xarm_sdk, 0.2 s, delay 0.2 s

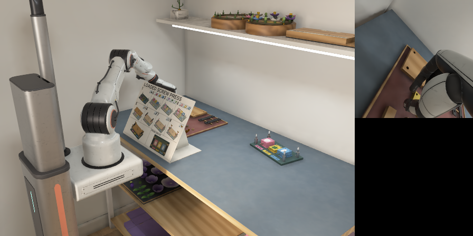R 719 443 40, -1 -20 -98, 100 -7 1, 7, tips 21 46 176, 22 86 178, 9 62 105, -14 57 94, -31 56 85. Base. Camera -477 -1168 799, 57 72 -38, 78 -62 -1
arm.set_servo_cartesian([719.5, 442.6, 39.6, 179.5, 11.7, 85.8])
arm.set_gripper_position(42)
arm.move_thumb(21.5, 46.2, 176.5)
arm.move_index(21.9, 86.5, 178.1)
arm.move_middle(9.2, 61.9, 105.3)
arm.move_ring(-14.2, 57.2, 93.7)
arm.move_little(-30.5, 55.7, 85.0)
base.move(0.0, 0.0, 0.0)

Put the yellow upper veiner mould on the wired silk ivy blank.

arm.set_servo_cartesian([719.2, 436.3, 29.0, 179.3, 11.5, 85.9])
arm.set_gripper_position(44)
arm.move_index(21.6, 87.6, 178.4)
arm.move_middle(9.2, 61.8, 105.3)
arm.move_ring(-14.6, 56.6, 94.3)
arm.move_little(-30.3, 55.7, 85.1)
